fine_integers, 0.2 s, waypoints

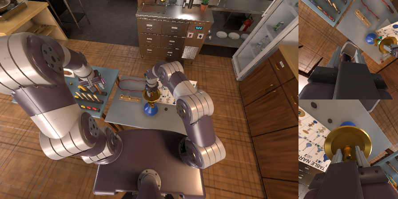R 500 5 346, 0 0 -100, -70 72 0, 44. L 376 315 581, 14 4 -99, 37 -93 1, 46. Base. Camera 9 4 1116, 49 2 -87, 4 -100 0
50013,460,34586,11801,-29093,27,4427,37594,31550,58104,-30604,-5875,-2216,4558,0,0,0

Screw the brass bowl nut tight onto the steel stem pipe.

50017,450,34742,18151,-25605,36,4426,37581,31547,58100,-30599,-5873,-2217,4617,2,1,-1
